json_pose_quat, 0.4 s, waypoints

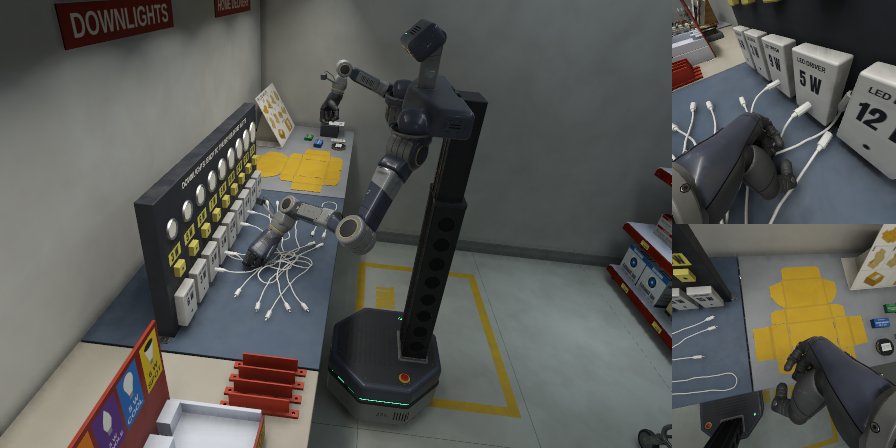R 356 -387 302, -27 51 -82, 69 -49 -53, 10, tips 17 29 106, 18 65 108, 6 43 75, -10 41 66, -21 39 59. L 551 263 1, 41 -15 -90, -29 -96 3, 10, tips 17 -29 107, 18 -65 108, 6 -43 74, -10 -40 66, -21 -39 60. Base. Camera 227 1400 850, 3 -86 -50, -99 -8 8
{"right": {"position": [0.356, -0.387, 0.302], "rotation": [0.301, -0.863, -0.407, 0.015], "gripper": 0.010, "thumb": [0.017, 0.029, 0.106], "index": [0.018, 0.065, 0.108], "middle": [0.006, 0.043, 0.075], "ring": [-0.010, 0.041, 0.066], "little": [-0.021, 0.039, 0.059]}, "left": {"position": [0.551, 0.263, 0.001], "rotation": [0.047, 0.964, -0.140, 0.221], "gripper": 0.010, "thumb": [0.017, -0.029, 0.107], "index": [0.018, -0.065, 0.108], "middle": [0.006, -0.043, 0.074], "ring": [-0.010, -0.040, 0.066], "little": [-0.021, -0.039, 0.060]}, "base": [0.000, 0.000, 0.000]}

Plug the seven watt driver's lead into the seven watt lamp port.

{"right": {"gripper": 0.009, "thumb": [0.018, 0.030, 0.106], "index": [0.017, 0.065, 0.108], "middle": [0.006, 0.043, 0.074], "ring": [-0.010, 0.040, 0.066]}, "left": {"position": [0.551, 0.264, -0.005], "rotation": [0.048, 0.964, -0.139, 0.220], "gripper": 0.011, "index": [0.017, -0.065, 0.108]}}
